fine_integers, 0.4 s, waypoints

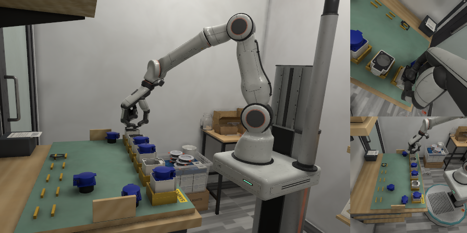R 435 -376 96, -15 2 -99, 97 -18 -16, 0, tips 25 52 154, 26 81 156, 9 64 91, -14 60 82, -31 59 74. Base. Camera 829 684 380, -48 -85 -19, -87 48 5
43457,-37580,9648,-23177,-19354,1548,0,2471,5156,15440,2571,8137,15609,950,6369,9132,-1450,5971,8161,-3089,5870,7396,0,0,0

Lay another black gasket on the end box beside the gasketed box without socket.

42876,-37944,9416,-23072,-19292,1727,0,2441,5438,15320,2572,7860,15478,950,6375,9129,-1431,5943,8176,-3036,5865,7386,-2,24,-2
